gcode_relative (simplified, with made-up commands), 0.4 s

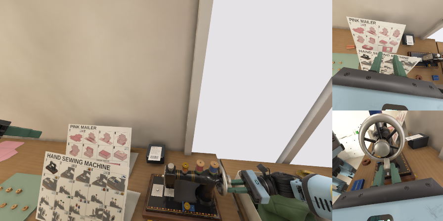R 404 -270 946, 7 97 -24, 100 -7 -1, 17. L 374 413 1255, 67 -15 -73, -23 -97 0, 30. Base. Camera 116 2 1465, 89 2 -45, 2 -100 0

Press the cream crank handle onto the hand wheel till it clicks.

T1 G91 G1 X0.0 Y0.0 Z0.0 A0.0 B0.0 C0.0 S27.1
